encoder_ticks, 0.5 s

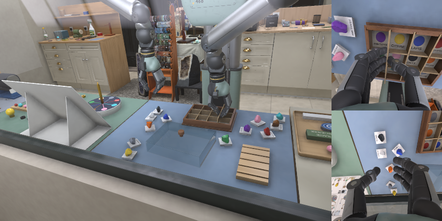R joints 99 46 -124 130 -65 -13 80, 371 -216 962, 1 0 -100, 0 100 0, 30, tips 0 -24 145, 23 23 147, 0 23 147, -23 23 147. L joints 83 9 -128 115 -63 -21 -76, 313 82 850, 0 10 -99, 0 -99 -10, 0, tips 0 9 144, 23 -6 146, 0 -6 146, -23 -6 146. Torso joints 857. Base. Camera 1168 245 1310, -80 -40 -45, -41 91 -9
3177,2567,640,3529,1310,1905,2958,30,0,-24,145,23,23,147,0,23,147,-23,23,147,2993,2153,593,3359,1336,1813,1184,0,0,9,144,23,-6,146,0,-6,146,-23,-6,146,857,0,0,2048

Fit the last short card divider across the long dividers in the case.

3177,2567,641,3529,1310,1905,2958,30,0,-24,145,23,23,146,0,23,146,-23,23,146,2981,2151,586,3344,1345,1806,1174,0,0,-3,138,23,1,143,0,3,142,-23,1,143,857,0,0,2048
